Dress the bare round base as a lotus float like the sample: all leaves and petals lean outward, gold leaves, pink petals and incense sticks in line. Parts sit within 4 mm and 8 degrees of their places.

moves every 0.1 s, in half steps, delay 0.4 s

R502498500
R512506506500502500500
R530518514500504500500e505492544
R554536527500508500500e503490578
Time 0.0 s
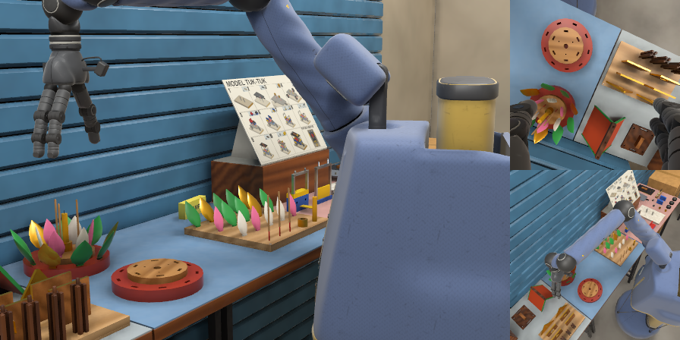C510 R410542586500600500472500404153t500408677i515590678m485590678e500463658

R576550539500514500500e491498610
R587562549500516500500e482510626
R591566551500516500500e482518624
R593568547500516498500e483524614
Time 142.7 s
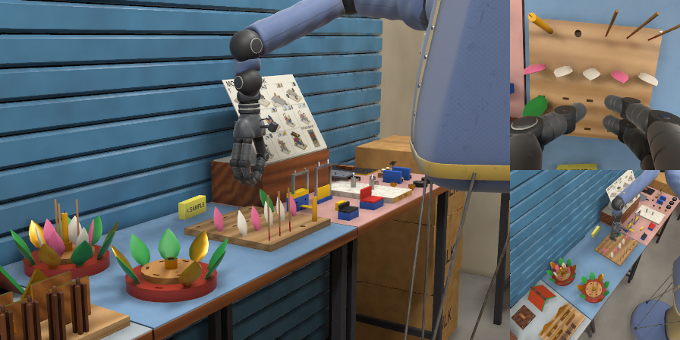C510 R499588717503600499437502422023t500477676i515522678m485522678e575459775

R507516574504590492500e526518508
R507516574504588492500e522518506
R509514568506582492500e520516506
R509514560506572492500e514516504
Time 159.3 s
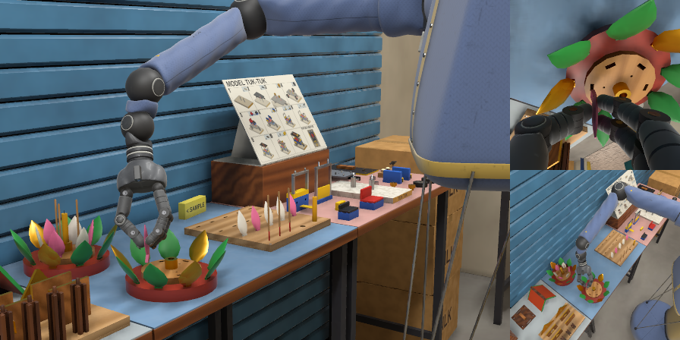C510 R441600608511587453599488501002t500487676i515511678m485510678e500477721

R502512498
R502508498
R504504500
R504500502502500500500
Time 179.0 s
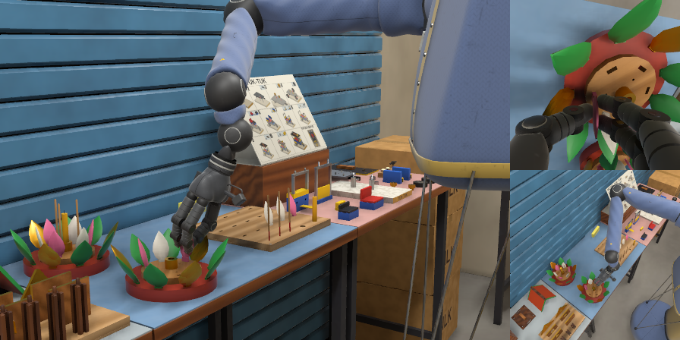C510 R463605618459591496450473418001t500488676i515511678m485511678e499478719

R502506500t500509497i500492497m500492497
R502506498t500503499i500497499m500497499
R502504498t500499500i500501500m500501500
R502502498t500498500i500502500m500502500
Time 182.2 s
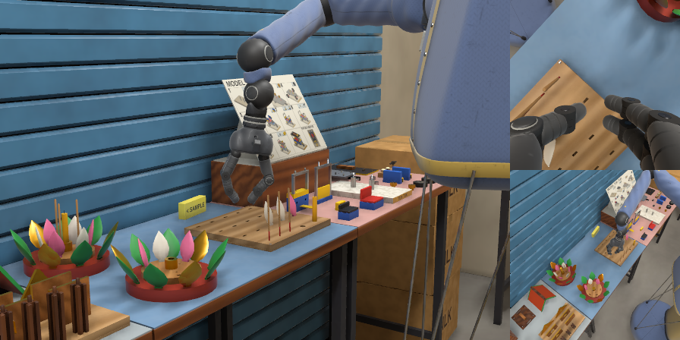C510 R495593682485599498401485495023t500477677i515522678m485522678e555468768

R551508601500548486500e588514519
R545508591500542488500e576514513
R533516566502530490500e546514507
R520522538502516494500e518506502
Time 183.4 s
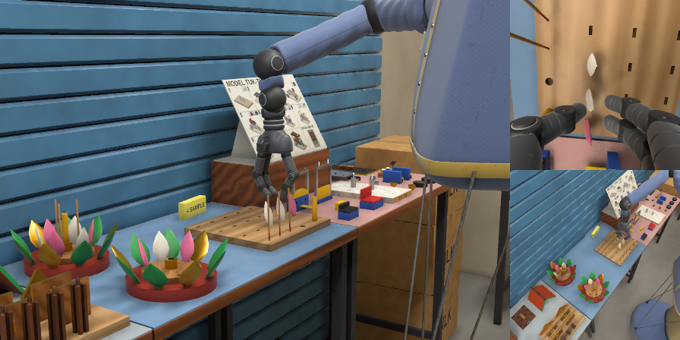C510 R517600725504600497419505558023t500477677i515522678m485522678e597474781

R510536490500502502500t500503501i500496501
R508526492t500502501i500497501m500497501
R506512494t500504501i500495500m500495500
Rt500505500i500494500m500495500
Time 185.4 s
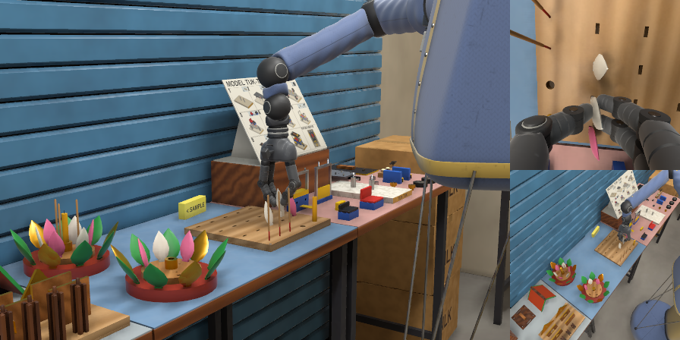C510 R519604723503600497417504556002t500487676i515511678m485511678e598476781

R461458402500416498500e394472469
R463460402500416498500e392472461
R463464402500416498500e389468455
R461472402500414498500
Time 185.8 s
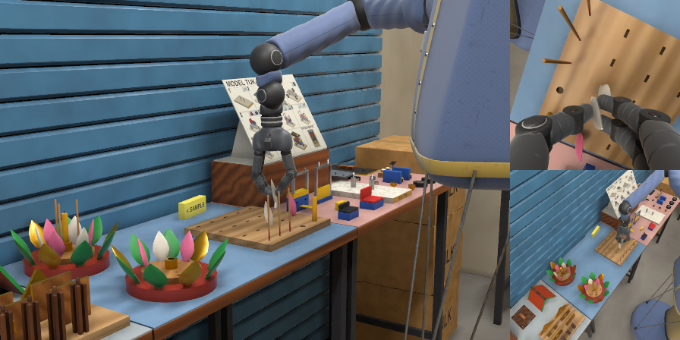C510 R513595709503600499402503518002t500487676i515511678m485511678e586471779

R461482402500416496500
R463490402500416496500e389484433
R461494402500414496500e393484429
R461496402500414496500e397488423
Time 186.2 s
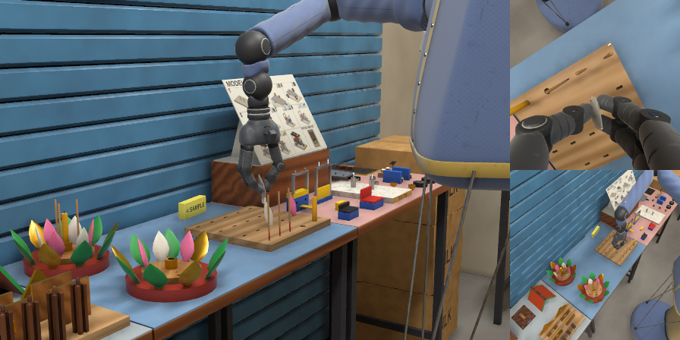C510 R503587687504600503414505450002t500487676i515511678m485511678e555463767

R463496400498416496500e405492421
R463496400498416494500e409492415
R463500404500416494500e413492411
R461502402500414494500e417494407
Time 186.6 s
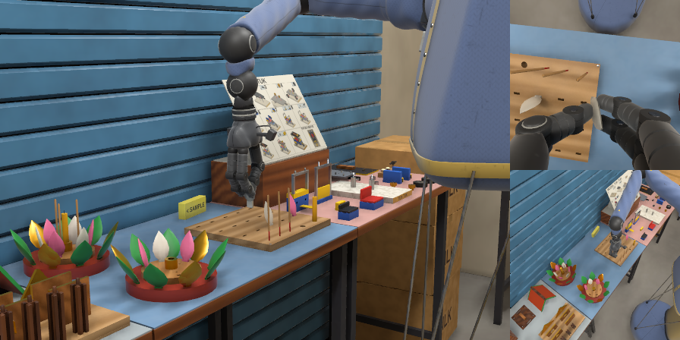C510 R494586666505600506461507408002t500487676i515511678m485511678e530459751

R461504402498416494500e427496411
R463510402498416492500e429502403
R463516402498414492500e433504401
R463522402498416492500e439508399
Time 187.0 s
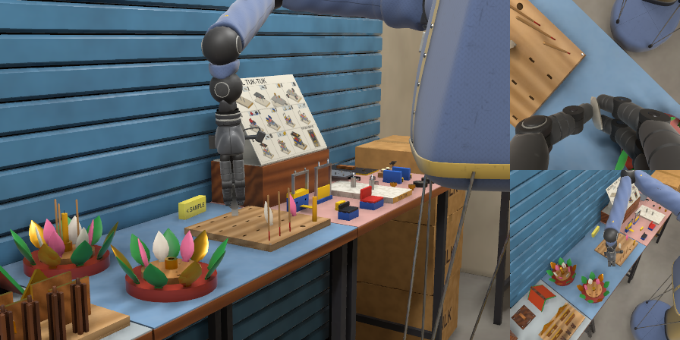C510 R487586649505600508515508401002t500487676i515511678m485511678e514457736

R463526404498416492500e443512393
R463526406500418492500e447512391
R467522414500426492500e457510401
R473518426498436492500e469506418
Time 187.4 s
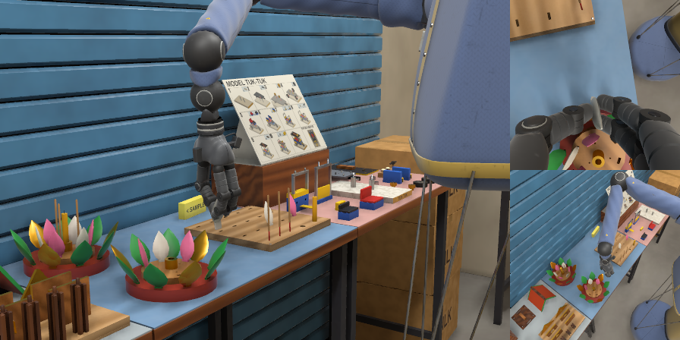C510 R478590628506599511570504429002t500487676i515511678m485511678e497456714

R481518448498454494500
R490522468498472498500
R496522484498486500500
hold
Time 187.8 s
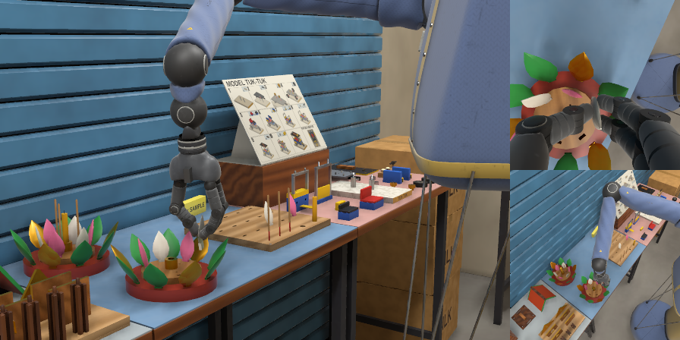C510 R469596608506599514599496484001t500487676i515511678m485511678e484457687

R500500498
hold
hold
R502506498500502502500
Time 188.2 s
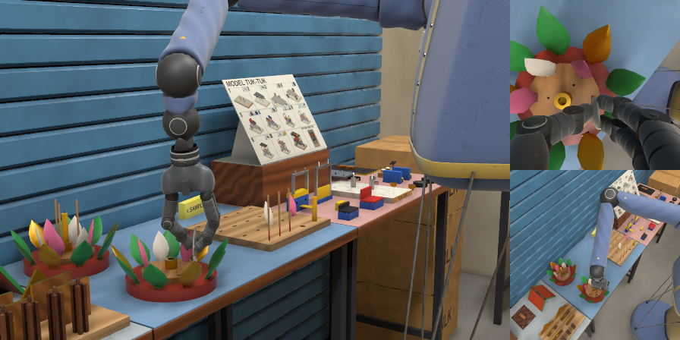C510 R467600604506599514600494498001t500487676i515511678m485511678e482460682

R504514498500502504500
R504514498
R502508496
R498502494
R498500494500500502500
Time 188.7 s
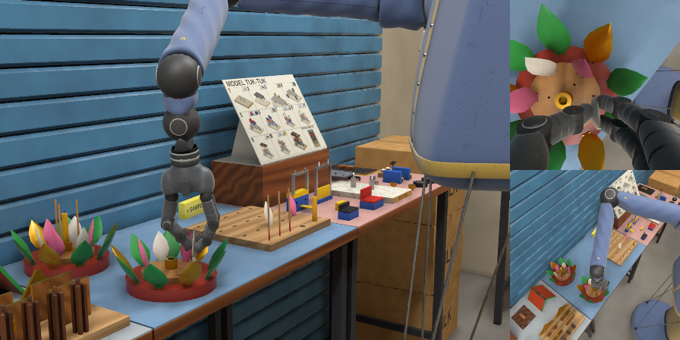C510 R467601604505599514600495497001t500487676i515511678m485511678e482460682

R504500498494500508500
R510504506486500516500
R514506512480500518500
R514506512480500518500
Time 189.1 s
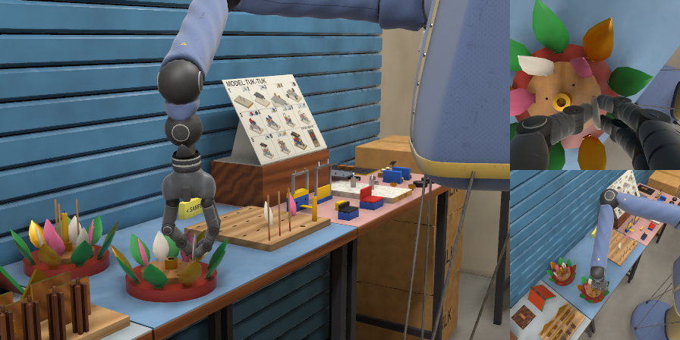C510 R467603603504599514600496497001t500487676i515511678m485511678e482462682

R510504506488500512500
hold
hold
hold
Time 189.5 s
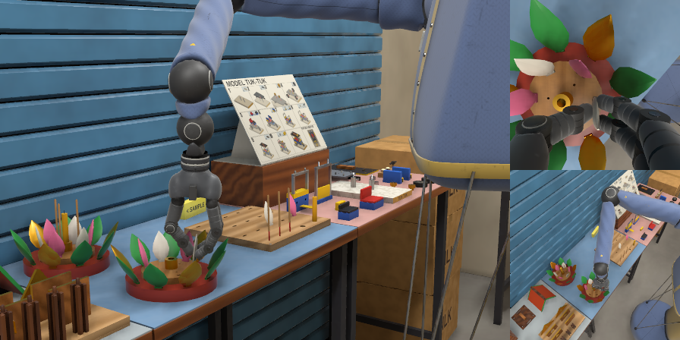C510 R468604604495600506600505497001t500487676i515511678m485511678e485464691

R502500498
R502502500t500509496i500492497m500492497
R502504498t500503499i500497499m500497499
R502504498t500499500i500501500m500501500
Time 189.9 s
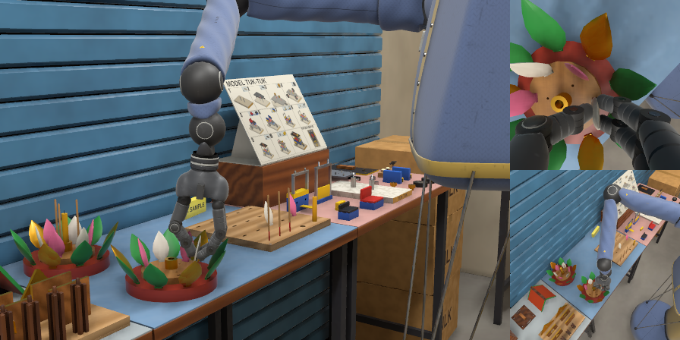C510 R469605605490599501599510496001t500487676i515511678m485511678e487465697

Rt500498500i500502500m500502500
Rt500497500i500503500m500504500
Rt500496500i500504500m500504500
Rt500493500i500507500m500506500
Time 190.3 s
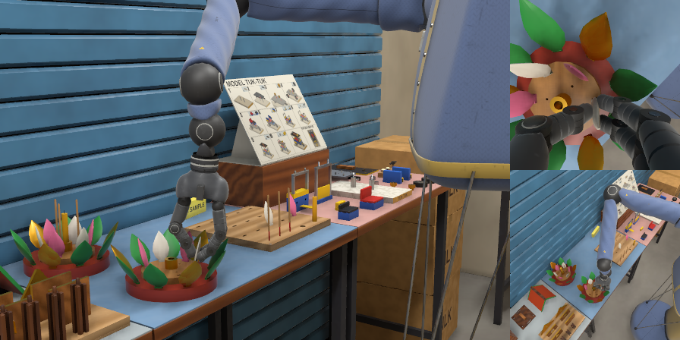C510 R469606605490599501599510496002t500487676i515511678m485511678e487466697

Rt500495500m500505500
hold
R502496498
R502490498
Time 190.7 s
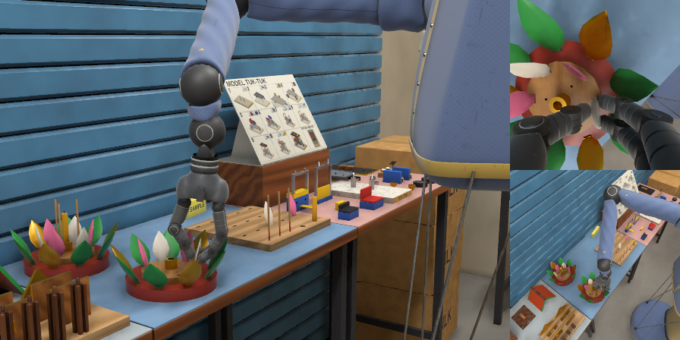C510 R469606605490599501599510496010t500483676i515515678m485515678e487466697

R504480498
R508468498e504476504
R512460498
R512454496
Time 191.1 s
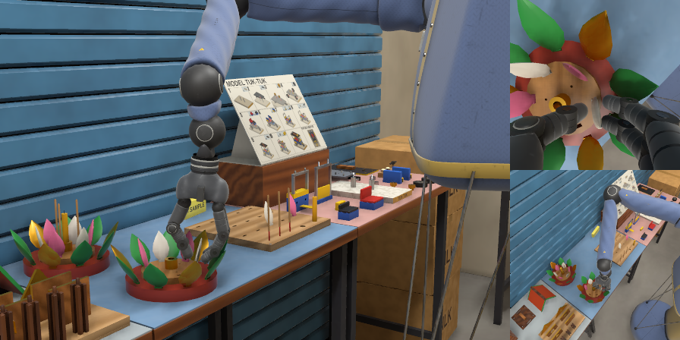C510 R469606605490599501599510496019t500479676i515520678m485520678e487466697

R514454502t500498500i500502500m500502500
R520450522500502498500
R527450550498506496500m500502500
R537460582496510494500e555474597
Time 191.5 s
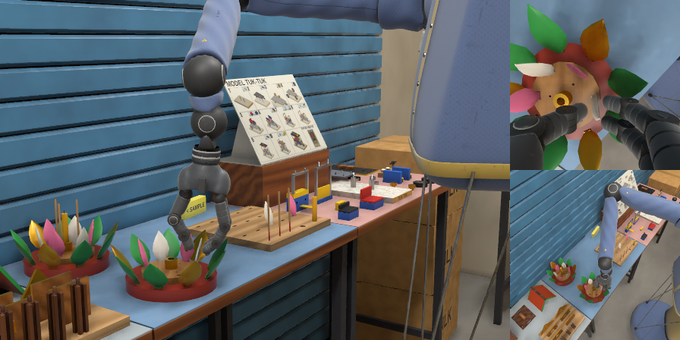C510 R470600605489599500599511496019t500479676i515520678m485520678e488461697

R543476605496514492500e569486615
R545484615496516490500e582496623
R545486615496514490500e592500625
R545488615496514490500e599500621
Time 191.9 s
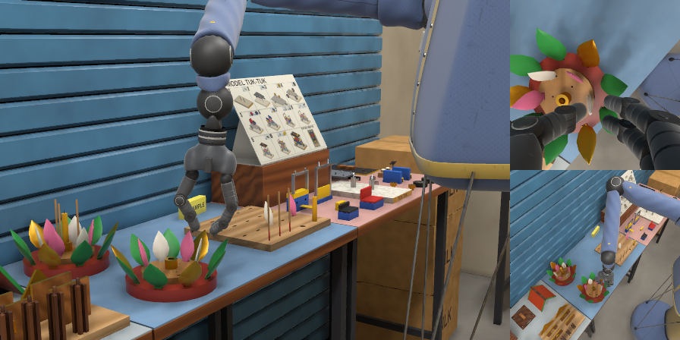C510 R474590610490600500599510494022t500477676i515521678m485521678e492455705

R547490615496514490500e605502611
R545492615498514490500e609506605
R547494615498516488500e611510595
R545496615498516490500e617512591
